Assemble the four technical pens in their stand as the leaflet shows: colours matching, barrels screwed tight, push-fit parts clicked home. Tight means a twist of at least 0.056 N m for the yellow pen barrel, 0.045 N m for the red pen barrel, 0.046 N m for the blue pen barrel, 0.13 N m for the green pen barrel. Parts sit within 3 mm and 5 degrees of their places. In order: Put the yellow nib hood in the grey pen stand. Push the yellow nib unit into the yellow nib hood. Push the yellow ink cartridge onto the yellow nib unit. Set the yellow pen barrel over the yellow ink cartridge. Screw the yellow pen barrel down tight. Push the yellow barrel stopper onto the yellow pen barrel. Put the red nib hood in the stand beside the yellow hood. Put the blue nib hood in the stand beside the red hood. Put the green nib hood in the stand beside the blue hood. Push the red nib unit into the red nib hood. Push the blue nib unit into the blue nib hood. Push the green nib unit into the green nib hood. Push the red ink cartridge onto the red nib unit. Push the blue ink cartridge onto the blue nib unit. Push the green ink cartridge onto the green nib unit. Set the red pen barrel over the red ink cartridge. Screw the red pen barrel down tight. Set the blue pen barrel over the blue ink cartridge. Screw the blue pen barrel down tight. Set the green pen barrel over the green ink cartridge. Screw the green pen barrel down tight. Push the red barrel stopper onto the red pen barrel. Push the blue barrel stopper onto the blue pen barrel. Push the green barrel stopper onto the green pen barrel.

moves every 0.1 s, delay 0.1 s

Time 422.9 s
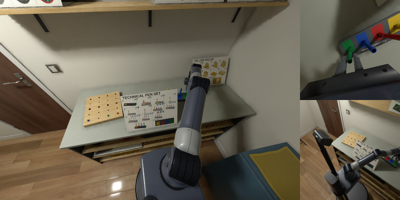C549 R590667424500600500401500511023e563586346 E491549

R500500499500450500500
R500499499500449500500
R500499499499449500500
R500499499499449500500
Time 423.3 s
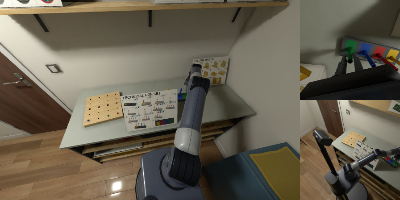C549 R590667424500600500422500437023e563586346 E491549

R500499499500449500500
R500499499500449500500
R500499499500448500500
R499499499499449500500
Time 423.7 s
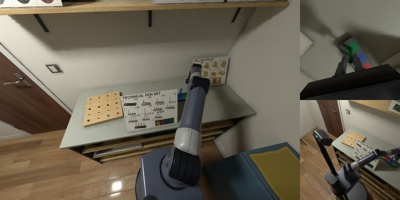C549 R590667424500600500480500402023e563586346 E491549

R500499499499449500500
R500500499500449500500
R500499498500449500500
R499499499500449500500
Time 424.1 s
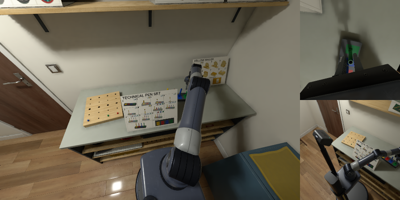C549 R590667424500600500563500422023e563586346 E491549

R500499499500449500500
R500499499499449500500
R500499499499449500500
R499499499500449500500
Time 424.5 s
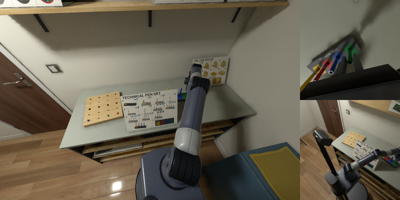C549 R590667424500600500599500489023e563586346 E491549

R499499499500449500500
R500499499500449500500
R500499499500449500500
R500499499500449499500
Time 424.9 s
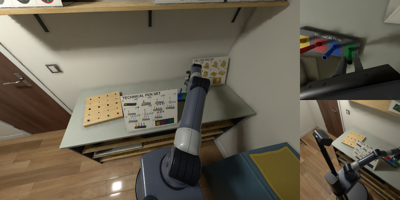C549 R590667424500600500579500562023e563586346 E491549

R500499499500449499500
R500499499499449500500
R500499499499449500500
R500500499500449500500
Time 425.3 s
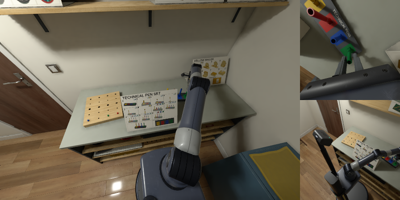C549 R590667424500600500522500598023e563586346 E491549

R499499499500449500500
R500499499500449500500
R500499499500448500500
R500499499500453500500
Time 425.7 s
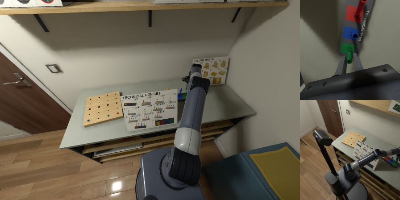C549 R590667424500600500439500579023e563586346 E491549

R499499499500471500500
R499499499500490500500
R500499499
R500499499500500500477
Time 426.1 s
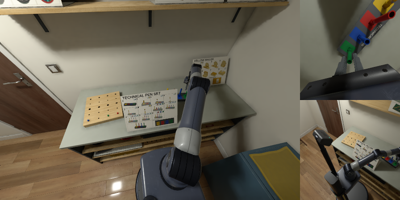C549 R590667424500600500415500552023e563586346 E491549

hold
hold
hold
R500499499500502500500
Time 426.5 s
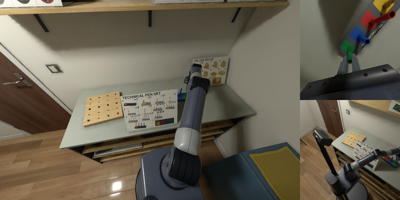C549 R590667424500600500415500552013e563586346 E491549

R500500499500508500500
R500500499501517500500
R500500499501532500500
R500500499500546500500
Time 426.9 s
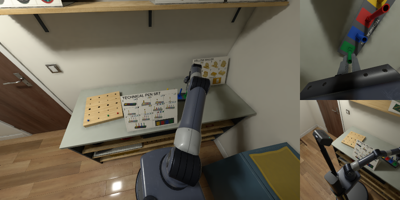C549 R590667424500600500427500568013e563586346 E491549

R499500499500552500500
R499500499501554500500
R499500499501553500500
R499500500501553500500
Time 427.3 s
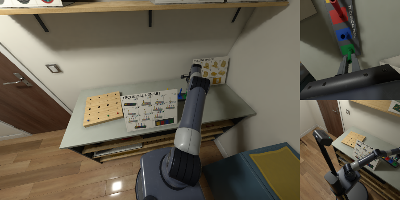C549 R590667424500600500496500600013e563586346 E491549

R500500500501554500500
R500500500501554500500
R500500500501554500500
R500500500502554500500
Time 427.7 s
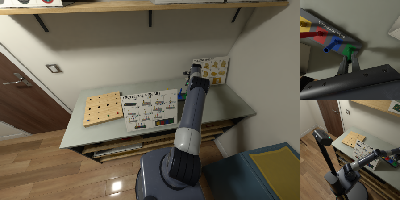C549 R590667423500600499571500571013e563586347 E491549

R500500500502554500500
R500500501502554500500
R500500501502553500500
R500500501502553500500
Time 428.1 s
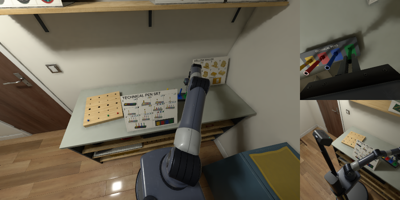C549 R590667423500600499600500497013e563586347 E491549

R500500501502554500500
R501500501502553500500
R501500500501553500500
R501499500501554499500
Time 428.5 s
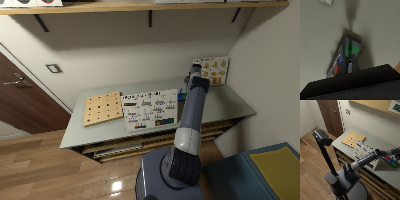C549 R590667424500600499566500425013e563586347 E491549

R501499500501554499500
R501499500501554499500
R501499500501554499500
R501499499501554499500
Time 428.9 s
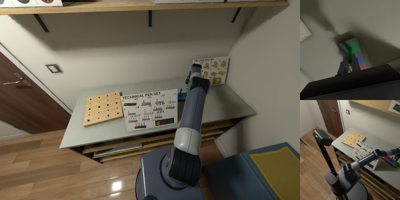C549 R590667424499600499491499400013e563587347 E491549

R501499499501553499500
R500499499501553499500
R500499499501554499500
R500499499500553499500
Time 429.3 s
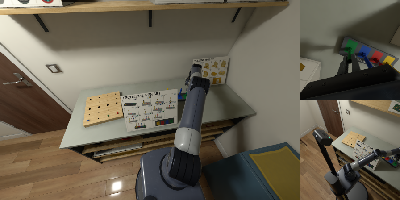C549 R590667424499600500427500431013e563586346 E491549

R500499499500553500500
R500499499500550500500
R500499499500531499500
R500499499500511499500
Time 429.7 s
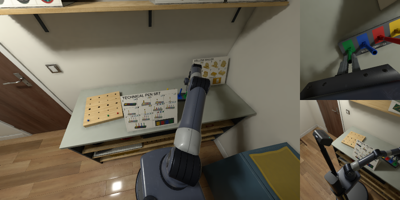C549 R590667424500600500400500509013e563586346 E491549

R500499499500502500500
hold
hold
R500499499500500500510
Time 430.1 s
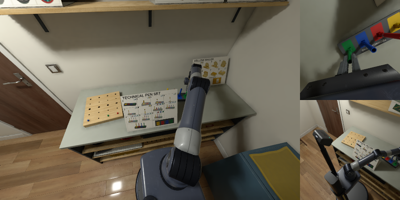C549 R590667424500600500401500513013e563586346 E491549

hold
hold
hold
R500500499500496499500
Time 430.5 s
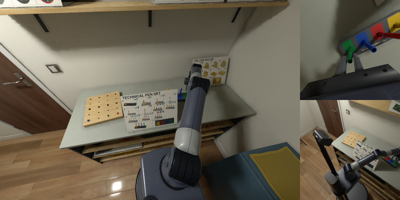C549 R590667424500600500401500513023e563586346 E491549

R500500499500478499500
R499499499500459500500
R499499499500451500500
R500499499500449500500
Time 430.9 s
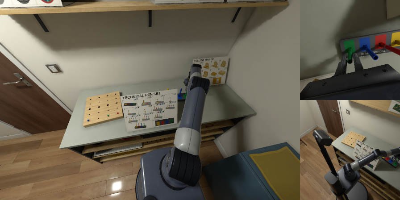C549 R590667424500600500404500471023e563586346 E491549

R500499499500449500500
R500498499500449500500
R500498499499448500500
R500499499499449500500
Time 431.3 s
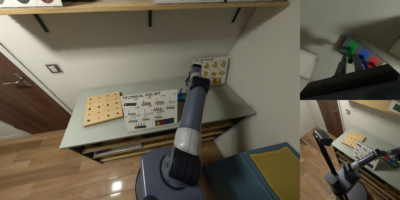C549 R590667424500600500452500412023e563586346 E491549

R500500499500449500500
R500499499500449500500
R500499499500449500500
R499499499499448500500
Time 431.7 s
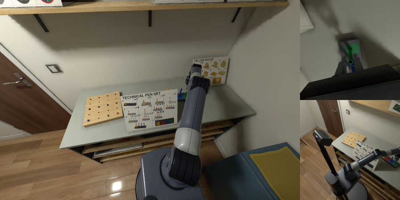C549 R590667424500600500528500404023e563586346 E491549

R499499499499449500500
R500499499500449500500
R500499499500449500500
R500499499500449500500
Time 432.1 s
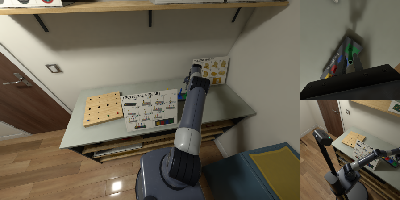C549 R590667424500600500588500452023e563586346 E491549

R500499499499449500500
R500499499499449500500
R499500499500449500500
R499500499500449500500
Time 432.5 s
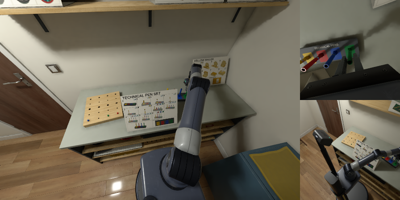C549 R590667424500600500596500527023e563586346 E491549

R500499499500449500500
R500499499500449500500
R500499498500449499500
R500499499500449499500
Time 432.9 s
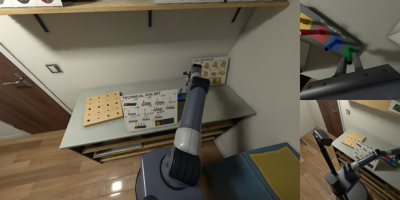C549 R590667424500600500549500587023e563586346 E491549

R500499499500449500500
R500499499499449500500
R500498499500449500500
R499499499500449500500
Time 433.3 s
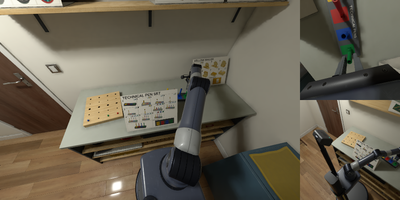C549 R590667424500600500474500596023e563586346 E491549

R500499499500449500500
R500499499500452500500
R500499499500470500500
R499499499500490500500
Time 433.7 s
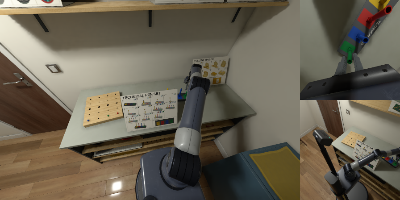C549 R590667424500600500417500555023e563586346 E491549

hold
R500499499500500500477
hold
hold
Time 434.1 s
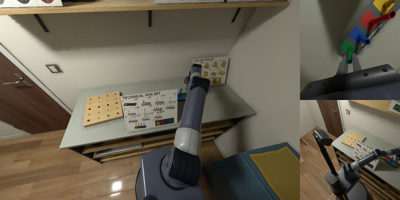C549 R590667424500600500414500552014e563586346 E491549

hold
R500500499500502500500
R500500499500508500500
R499500499500517500500
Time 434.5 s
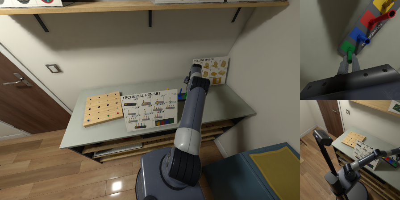C549 R590667424500600500416500554013e563586346 E491549

R499500499501532500500
R500500499501546500500
R500500499500551500500
R499500500500553500500
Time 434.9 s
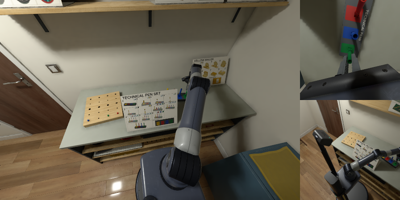C549 R590667424500600500457500590013e563586346 E491549

R499500499501553500500
R499500499501552500500
R500500500501553500500
R500500500501553500500
